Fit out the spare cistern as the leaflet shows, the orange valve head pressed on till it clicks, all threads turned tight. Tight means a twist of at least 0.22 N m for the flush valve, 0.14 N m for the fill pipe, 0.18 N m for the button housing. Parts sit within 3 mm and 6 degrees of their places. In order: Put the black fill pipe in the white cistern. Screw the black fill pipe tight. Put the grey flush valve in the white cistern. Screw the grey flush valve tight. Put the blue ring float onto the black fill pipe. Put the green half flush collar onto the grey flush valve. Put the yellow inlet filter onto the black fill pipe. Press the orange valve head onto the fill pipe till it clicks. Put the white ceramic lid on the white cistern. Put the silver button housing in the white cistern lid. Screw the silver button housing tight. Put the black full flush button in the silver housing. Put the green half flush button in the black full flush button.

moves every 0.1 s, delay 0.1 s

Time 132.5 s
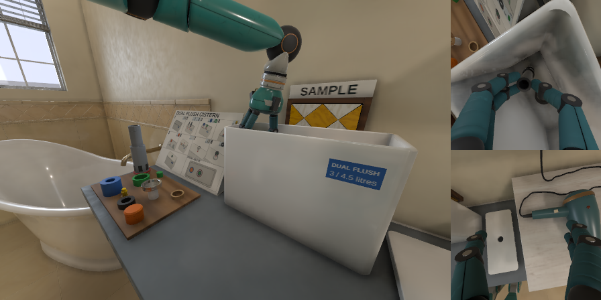C518 R605492243542581540569500428126t500425646i512574647m488574647e599439147 L519529354481597515593514533017t500517644i512483647m488483646e460452330 E546517

hold
Li500498500
L500500499502492499500
L500500500506470495500
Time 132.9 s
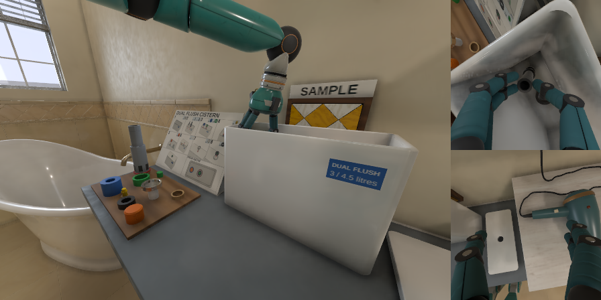C518 R605492243542581540569500428126t500425646i512574647m488574647e599439147 L519529354480597515593514535022t500520644i512480647m488480646e460452330 E546517

L500500501509452492500
L500500501510446491500e501496499
L500499500510445491500i500499499
L500499500510445491500t500501501i500499500m500499500
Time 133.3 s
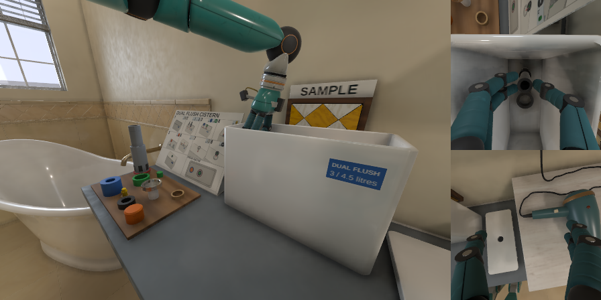C518 R605492243542582540569500428126t500425646i512574647m488574647e599439147 L519529354480597515549496587023t500520644i512480647m488480646e460451330 E546517

L499499500510445491500t500502501i500499500e500496498
L498500500510445491500t500502501m500499500
L499500500511445491500
L499502500510445491500t500501500e501498500
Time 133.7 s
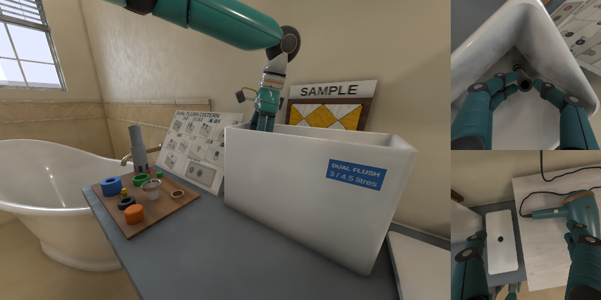C518 R605492243542581540569500428126t500425646i512574647m488574647e598439147 L518529354480597515467479592025t500521645i512479647m488479647e460450330 E546517

L500500499510445491500t500501500
L500499499510445491500e501494498
L499499499510445491500
L499499499510445491500
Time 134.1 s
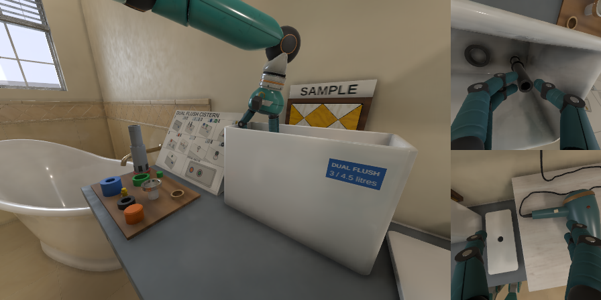C518 R605492243542581540569500428126t500425646i512574647m488574647e598439147 L518529354480597515408476532026t500522645i512479647m488479647e460448329 E546517

L500501500511445491500e501495498
L501500500511445491500
L501500499510445491500
L500500499510444490500e501496498
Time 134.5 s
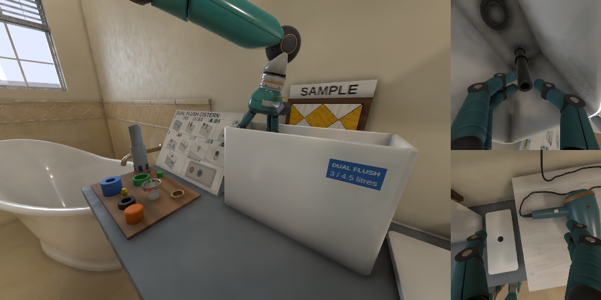C518 R605492243542581540569500428126t500425646i512574647m488574647e598439147 L518529353480597516414490450026t500522645i512479647m488479647e461447328 E546517

L500500500510444490500
L501499500510445491500
L500502499510445492500e504496498
L501501500511445491500
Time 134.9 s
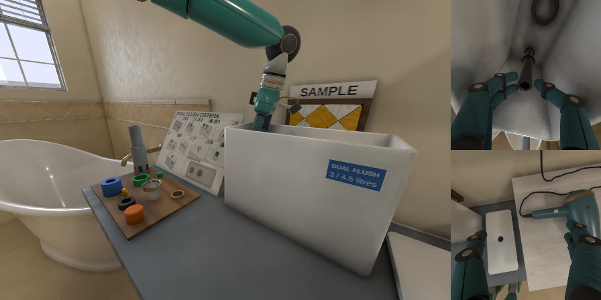C518 R605493243542581540569500428126t500425646i512574647m488574647e599439147 L518530353480597515481511402026t500522645i512479647m488479647e462445328 E546517

L502499500511445491500
L501499500510445490500e504494497
L501500501510445490500
L501500501510445491500
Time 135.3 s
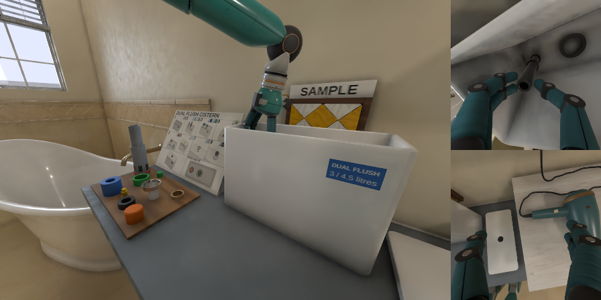C518 R605492243542581540569500428126t500425646i512574647m488574647e598439147 L519530353481597515561524424026t500522645i512479647m488479647e464443326 E546517

L500500501509450492500e504495497
L500500500507464494500
L500500500505477496500t500495500i500505500m500505500
L500500500502488498500
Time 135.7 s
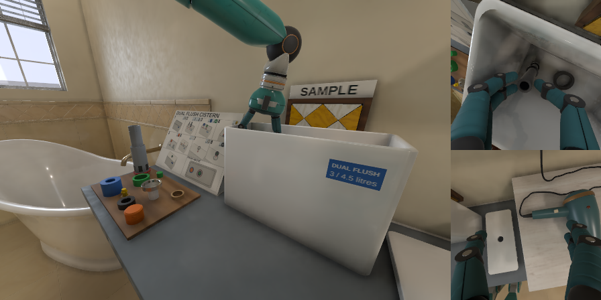C518 R605492243542581540569500428126t500425646i512574647m488574647e598439147 L519530353481597515595522480026t500522645i512479647m488479647e465441325 E546517

L500500500501495499500t500495500i500505500m500505500
L500500500t500495500i500505500m500505500
Lt500492497i500507498m500506498
Lt500481491i500515494m500515494
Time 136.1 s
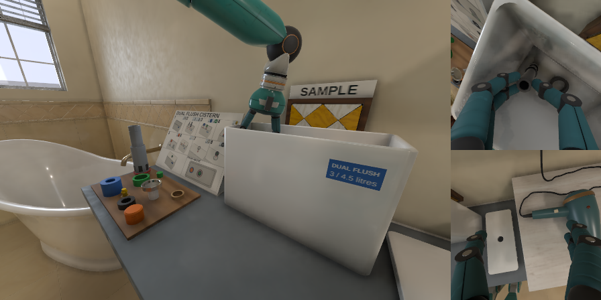C518 R605492243542581540569500428126t500425646i512574647m488574647e598439147 L519530353481597516597521488016t500518646i512484647m488484647e465441325 E546517

Lt500474485i500520490m500520490
L500500500498508502500t500477488i500518492m500518492
L500499499494529505500t500476489i500519492m500519492
L499499499492546508500t500475488i500520491m500521491e498503502
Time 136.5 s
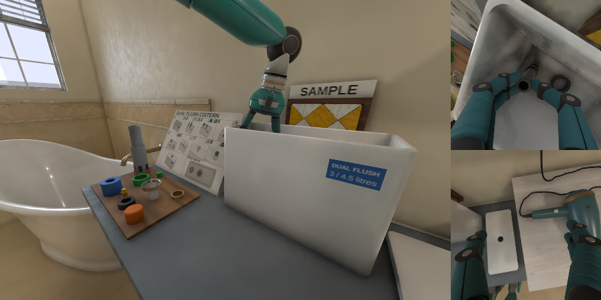C518 R605492243542581540569500428126t500425646i512574647m488574647e598439147 L519530353481597515592523468013t500515644i512485646m488485646e464442326 E546517

L499499499491552509500
L498499499490553509500
L498500500490553509500t500477488e497503502
L498499500490553509500i500519492m500521490
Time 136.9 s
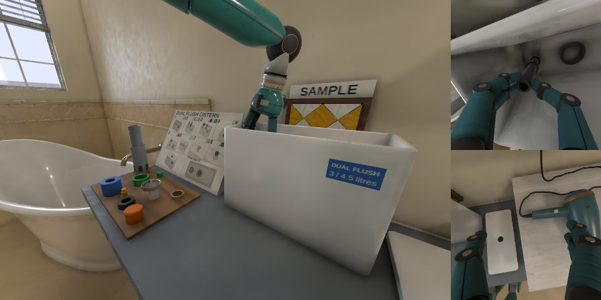C518 R605492243542581540569500428126t500425646i512574647m488574647e598439147 L519530353481597515537521410013t500515645i512486646m488485647e463444327 E546517

L498499500490554510500t500477489i500517493m500520491
L498499500491554510500e498503502
L498499501491553509500
L498499501490553509500
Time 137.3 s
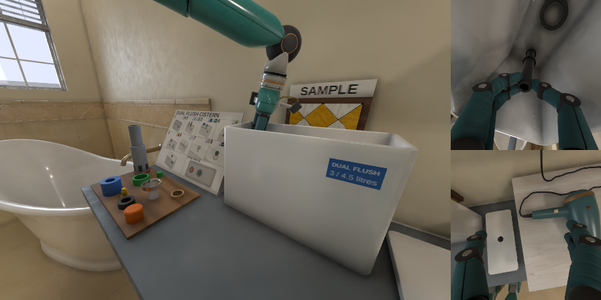C518 R605492243542582540569500428126t500425646i512574647m488574647e599439147 L518529353481597516457506410013t500516645i512487645m488486647e461445328 E546517

L498499501490553510500t500477489i500515495m500518491e499503501
L498500501490553510500
L498500501490553510500t500478489i500514496m500516493e500502500
L498500501490553510500m500515493
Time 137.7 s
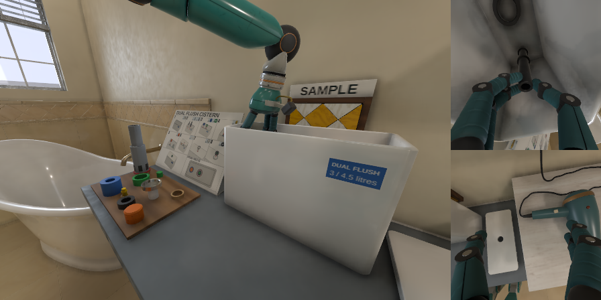C518 R605492243542581540569500428126t500425646i512574647m488574647e598439147 L518529353481597515406487469013t500517646i512486645m488487646e460447329 E546517

L498500501491553510500i500514495
L499501501491554510500t500478489i500514495e501503501
L499500502491554510500
L499500502491553511500
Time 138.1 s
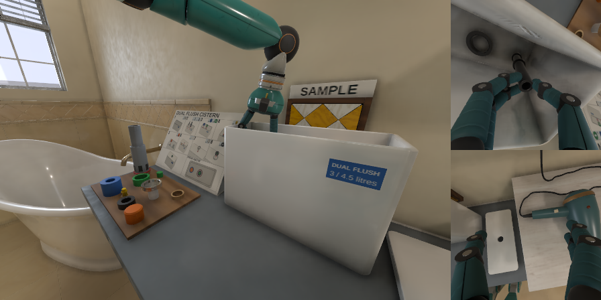C518 R605492243542582540569500428126t500425646i512574647m488574647e599439147 L518529354482597515416477549014t500517646i512486646m488486645e459449330 E546517

L499500501491553511500t500476488i500515494e503503500
L499501501491553510500
L500501501491553510500t500475487i500516494m500517494
L500501501491553510500e503502500
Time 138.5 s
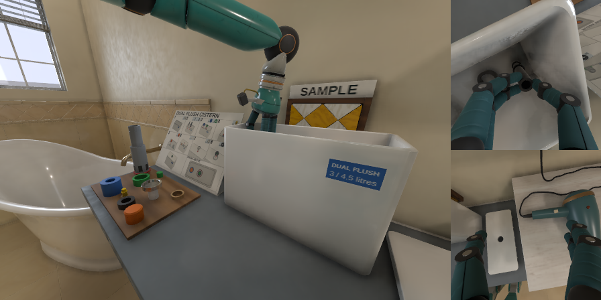C518 R605492243542581540569500428126t500425646i512574647m488574647e598439147 L518530354482597515482482597014t500517646i512486646m488486645e459451330 E546517

L500501501491554510500
L500501501492551509500
L500501500493543508500e502501500
L500501500495533506500i500518492
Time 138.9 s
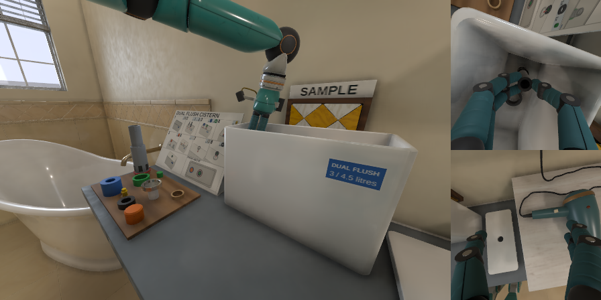C518 R605492243542581540569500428126t500425646i512574647m488574647e599439147 L519530354481597514553498585013t500516645i512485647m488485645e460452330 E546517

L500501500497524505500
L499500500498516503500
L498500501499508502500t500478489i500521491m500515494
hold
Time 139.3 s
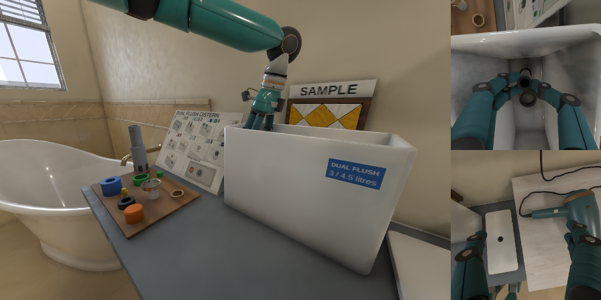C518 R605492243542581540569500428126t500425646i512574647m488574647e598439147 L519530353481597514573504569013t500515644i512483647m488488645e460452330 E546517

L498500502
hold
L499500500500500500500
hold
Lt500479490m500513495
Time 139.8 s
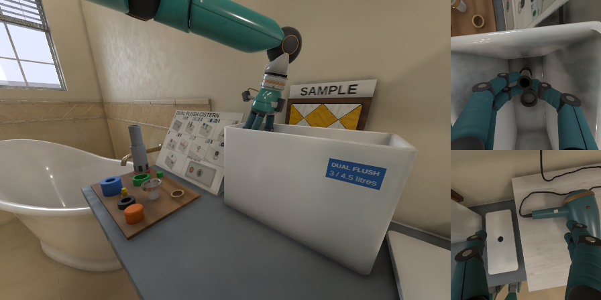C518 R605492243542581540569500428126t500425646i512574647m488574647e598439147 L519530353481597514573504569013t500515644i512484647m488488645e460452330 E546517

hold
L500500500500500500500
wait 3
Lt500483492i500517493m500510496
Lt500493498i500507498m500504499
Lt500501500i500499500m500499500
Lt500502500i500498500m500498500
Lt500503499i500497499m500496500
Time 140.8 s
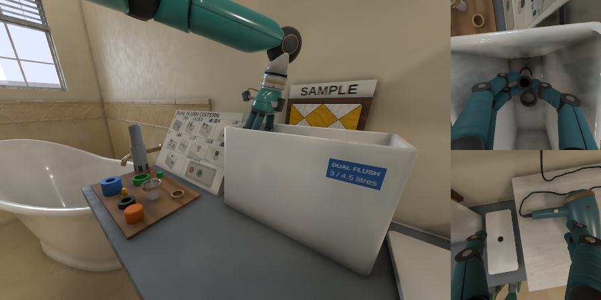C518 R605492243542581540569500428126t500425646i512574647m488574647e599439147 L519530353481597514572504569015t500517645i512482648m488487645e460452330 E546517

Lt500504499i500497499m500495500
Lt500503500i500497500m500495500
Li500497500m500496500
L500498500t500501501i500499500m500497501
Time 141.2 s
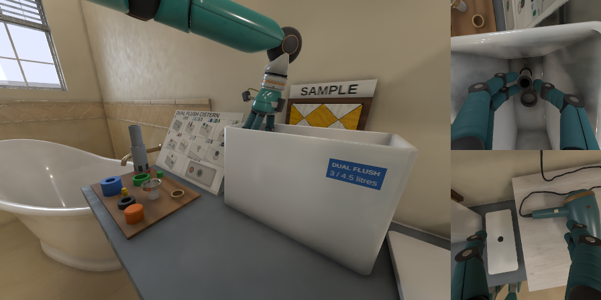C518 R605492243542581540569500428126t500425646i512574647m488574647e599439147 L519530353481597514573504569023t500521644i512478647m488482645e460452330 E546517

L499488501501496499500t500501501m500497501
L497475502502491498500
L491460504502484496500t500501500
L482450506502477494500t500504500i500498499m500496500
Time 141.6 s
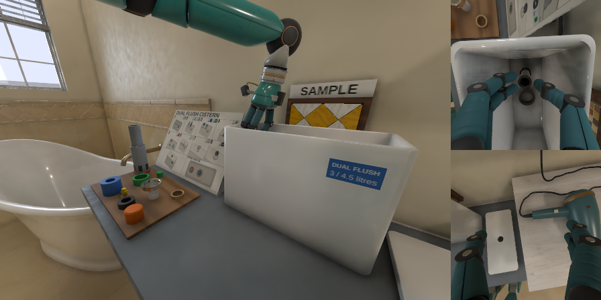C518 R605492243542581540569500428126t500425646i512574647m488574647e599439147 L518522354482597514566501575026t500522645i512478647m488479646e456448330 E546517

L467456512502474494500t500512500i500490499m500488500e464480497
L452470518501473494500i500490500e453487497
L443485522500474494500e448496497
L440494523501476495500e447500494
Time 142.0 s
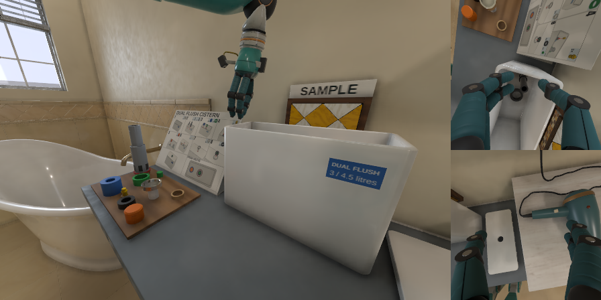C518 R605492243542581540569500428126t500425646i512574647m488574647e598439147 L502505360486598511531494595046t500532645i512470647m488469646e436442328 E546517

L438501523501477496500e449505492
L439500524500477496500e453507490
L439500524500478496500e459505489
L439501523500478496500
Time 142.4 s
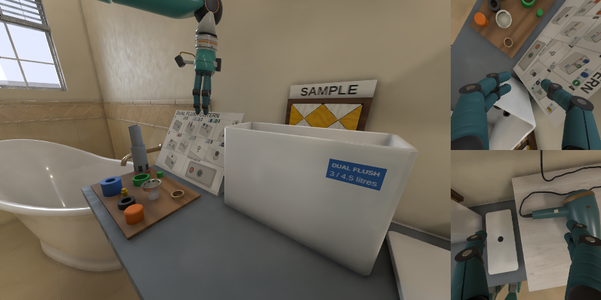C518 R605492243542581540570500428126t500425646i512574647m488574647e599439147 L474505370490599508495492600049t500534645i512468647m488467646e416444324 E546517

L439500523500478496500
L439500523500477496500
L439500523499477497500
L439500524499478497500
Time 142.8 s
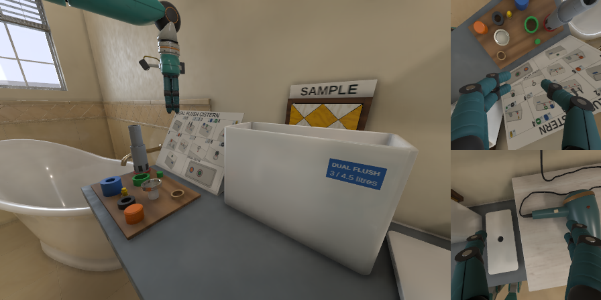C518 R605492243542581540569500428126t500425646i512574647m488574647e599439147 L447505380494600505461493592049t500534645i512468647m488467646e403447318 E546517

L439501524499478497500
L440501523499477497500
L443505522499477498500
L449510520499479498500
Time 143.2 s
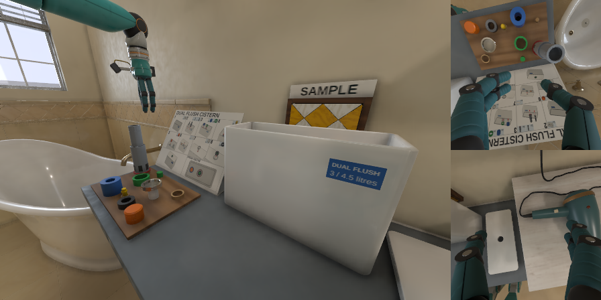C518 R605492243542581540569500428126t500425646i512574647m488574647e599439147 L420505389498600501432498573049t500534645i512468647m488467646e401449317 E546517

L467515513500483498500
L486517506500488499500
L496513502500494500500
L500506501500498500500
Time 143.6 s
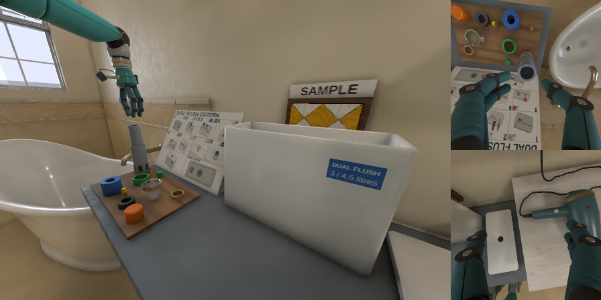C518 R605492243542581540569500428126t500425646i512574647m488574647e599439147 L408512394500600500417500555049t500534645i512468647m488467646e403451319 E546517

hold
L500500500
hold
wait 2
L500510500
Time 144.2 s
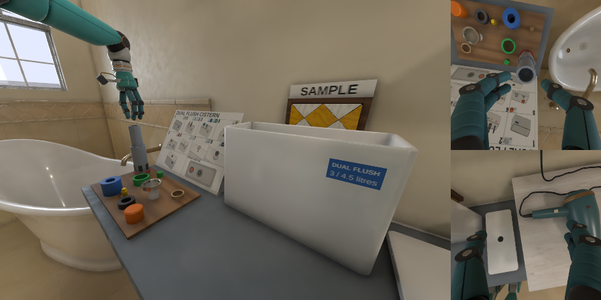C518 R605492243542581540569500428126t500425646i512574647m488574647e599439147 L408512394500600500416500555049t500534645i512468647m488467646e403452319 E546517

L499521501500499501500
L499524501e503502501
L500522501i500501500
L500519501t500496500i500503500m500503500
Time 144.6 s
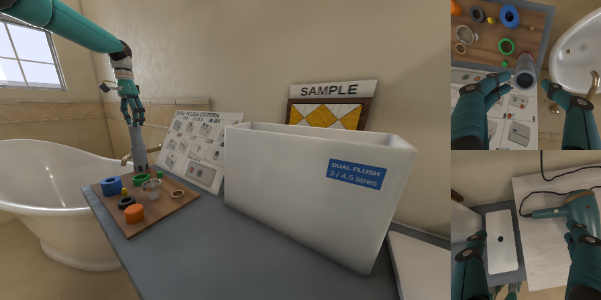C518 R605492243542581540569500428126t500425646i512574647m488574647e598439147 L408521394499600500416500554049t500534645i512468647m488467646e403453320 E546517

L500519500t500498500i500501500m500502500
L500511500t500496499i500504499m500503500
Lt500501500i500499500m500500501
Lt500501500i500499500m500499500
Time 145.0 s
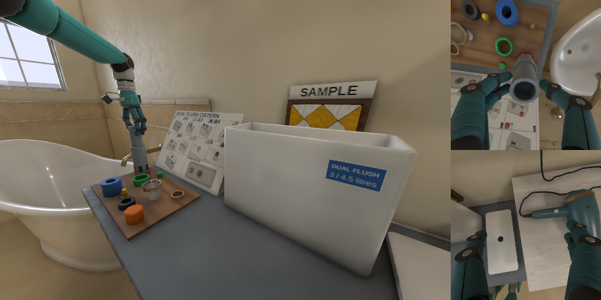C518 R605493243542581540569500428126t500425646i512574647m488574647e598439147 L408528394499600500416500554043t500531645i512471646m488470646e404455321 E546517

Lt500497500i500504500m500504500
Lm500505500
Lt500495500i500505500m500505500
Lt500496500i500505500m500505500
